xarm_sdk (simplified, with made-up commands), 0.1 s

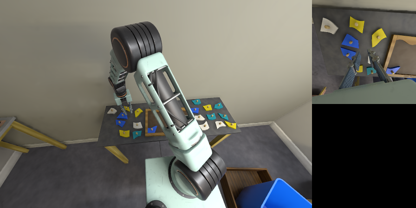R 457 287 101, -1 -1 -100, 31 -95 0, 28. Base. Camera -5 127 741, 62 -6 -78, -10 -99 0
arm.set_servo_cartesian([456.7, 287.0, 100.8, 179.9, 0.5, 18.1])
arm.set_gripper_position(172)
base.move(0.0, 0.0, 0.0)

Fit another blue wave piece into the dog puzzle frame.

arm.set_servo_cartesian([470.9, 328.8, 89.8, 180.1, 0.1, 18.1])
base.move(-0.2, -0.1, 0.0)
